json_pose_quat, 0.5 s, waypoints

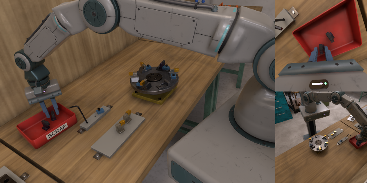R 679 294 36, -1 0 -100, 27 96 -1, 24. Base. Camera -51 444 525, 66 -51 -55, -66 -75 -10
{"arm": {"position": [0.679, 0.294, 0.036], "rotation": [0.006, -0.134, -0.991, 0.003], "gripper": 0.024}, "base": [0.000, 0.000, 0.000]}

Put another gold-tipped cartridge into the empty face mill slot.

{"arm": {"position": [0.670, 0.289, 0.122], "rotation": [0.005, -0.099, -0.995, 0.003], "gripper": 0.027}}
